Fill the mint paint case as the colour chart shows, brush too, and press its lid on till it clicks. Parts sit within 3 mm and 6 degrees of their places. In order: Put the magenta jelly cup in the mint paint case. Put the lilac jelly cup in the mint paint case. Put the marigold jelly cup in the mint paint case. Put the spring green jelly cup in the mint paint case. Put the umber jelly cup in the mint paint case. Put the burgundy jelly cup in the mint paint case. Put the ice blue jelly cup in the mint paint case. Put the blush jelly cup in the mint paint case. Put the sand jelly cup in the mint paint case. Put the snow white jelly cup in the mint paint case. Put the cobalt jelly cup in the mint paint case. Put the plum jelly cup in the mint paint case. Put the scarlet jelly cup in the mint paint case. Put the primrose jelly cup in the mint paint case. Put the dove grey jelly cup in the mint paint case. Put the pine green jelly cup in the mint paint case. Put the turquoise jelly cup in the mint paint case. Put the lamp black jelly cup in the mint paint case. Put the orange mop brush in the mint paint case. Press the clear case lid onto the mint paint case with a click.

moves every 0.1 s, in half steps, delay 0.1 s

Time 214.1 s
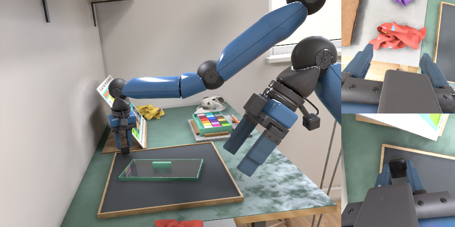C515 R447599534491598519591500541032e532540512 L525563391436577495493500600094e618575397

R566450501500504500500
R591474505502506499500
R603492521501508497500
R602500540499510498500
R594502558499510498500
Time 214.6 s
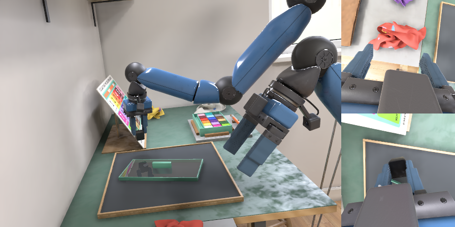C515 R468590537492598519593501536032e550558513 L525563391436577495493500600094e618575397

R586502572501510497500
R580500581501510497500
R576498583499510498500
R573498585500510500500
R572498588502510499500
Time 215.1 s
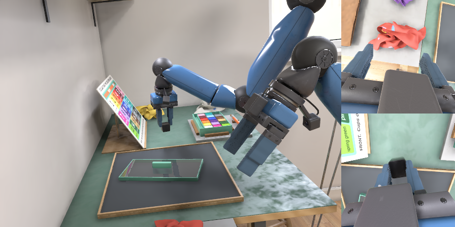C515 R490590558494598519596501527032e563565520 L525563391436577495493500600094e618575397

R572498588502510499500
R571498586502508499500
R570498584502508499500
R572498583500510500500
R572498583500510500500
